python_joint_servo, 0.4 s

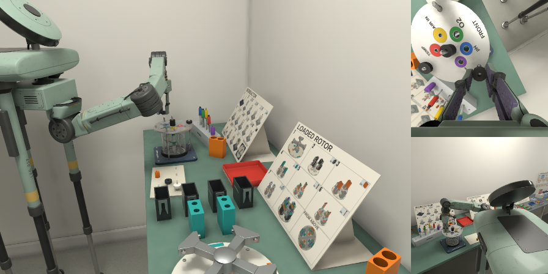R joints 6 107 -69 105 -68 105 -154, 512 339 211, 0 0 -100, -98 19 0, 27. Torso joints 617. Base. Camera 985 -1035 624, -18 91 -36, 98 18 -3
arm.servo_j([0.104, 1.859, -1.202, 1.830, -1.188, 1.833, -2.685])
arm.gripper.move(0.027)
torso.move(0.617)
base.move(0.000, 0.000, 0.000)

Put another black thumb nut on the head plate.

arm.servo_j([0.109, 1.843, -1.218, 1.848, -1.205, 1.817, -2.681])
arm.gripper.move(0.018)
